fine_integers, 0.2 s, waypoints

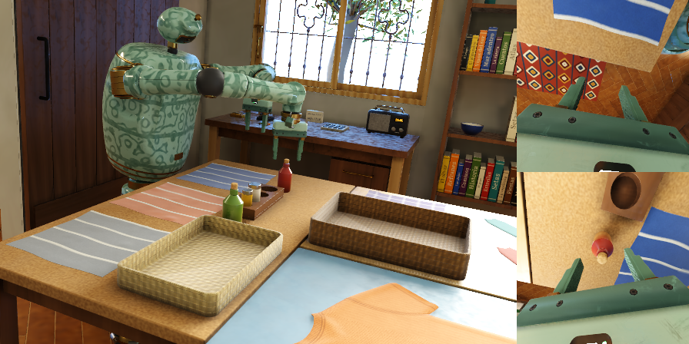R 606 -28 126, 0 0 -100, -87 -50 0, 72. L 372 228 155, -1 0 -100, -100 1 1, 60. Base. Camera 1133 -1570 505, -36 89 -26, 91 40 8
60623,-2844,12614,27209,-15690,-5,7225,37230,22811,15517,22073,-22257,-99,5977,0,0,0

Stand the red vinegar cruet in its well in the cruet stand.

60684,-2782,9123,27232,-15709,26,7225,37220,22818,15528,22072,-22257,-101,5977,2,-9,-2
